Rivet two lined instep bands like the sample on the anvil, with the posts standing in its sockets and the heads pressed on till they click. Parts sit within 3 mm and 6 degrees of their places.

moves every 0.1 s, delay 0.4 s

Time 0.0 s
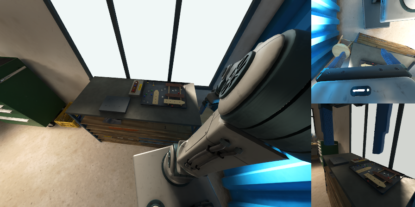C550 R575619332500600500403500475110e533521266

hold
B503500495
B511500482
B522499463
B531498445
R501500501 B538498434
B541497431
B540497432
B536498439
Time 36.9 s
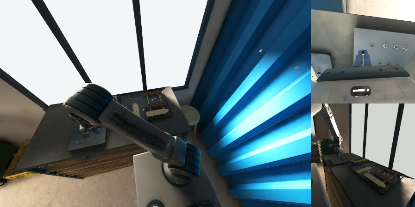C550 R397678323500600500409500458005e456559294

R501503500
R501501500
hold
hold
R500502501
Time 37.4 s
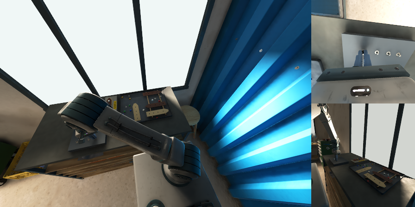C550 R391684318500600500409500458005e451565291

R501503500
R500504499
R500504499
R500504500
R501503501
R501502500
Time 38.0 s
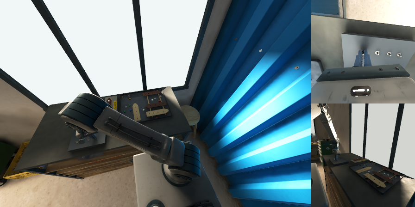C550 R391685318500600500409500458005e450566292

hold
hold
R500501500500500500510
hold
hold
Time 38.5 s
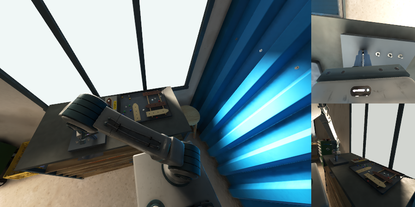C550 R391686318500600500409500458005e450567292

hold
R500496500
R500490500
R503484506
R508479514
R514479526
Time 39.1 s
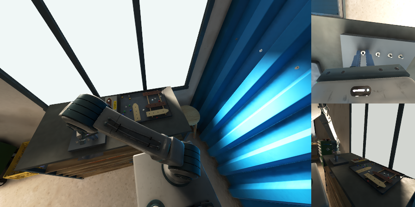C550 R391687318500600500409500458015e450567292

R519485537501499500500
R523492545
R525497547501499501500
R525498547
R525499547502500501500
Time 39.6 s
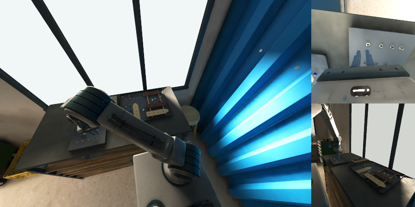C550 R394679323500600500409500458015e454562294

R524500547502500500500
R524500547502499500500
R524500547
R524500547501499501500
R524500547
